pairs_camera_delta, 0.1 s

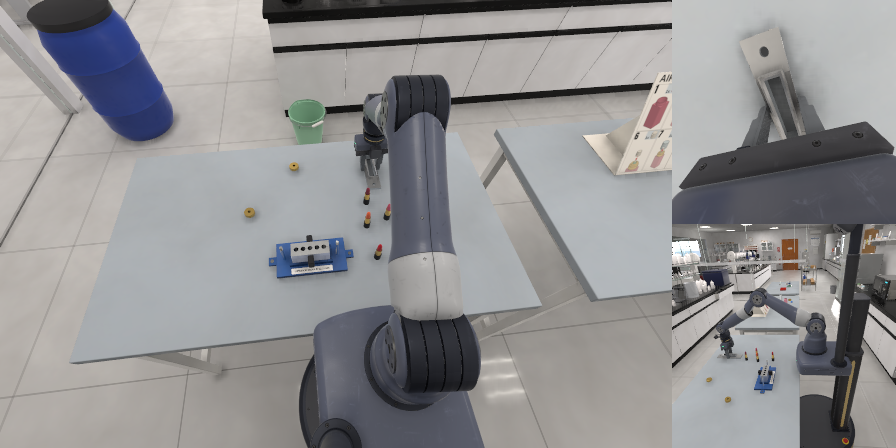R 114 -193 964, 0 53 85, 99 -10 6, 41. Base. Head -7 58. Camera 735, 0 -52 -85

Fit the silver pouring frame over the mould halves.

position x=+1 y=-10 z=-15 grip=-10 | base forward=+0 left=+0 turn_left=+0.0 | head pan=+0.0 tilt=-0.1
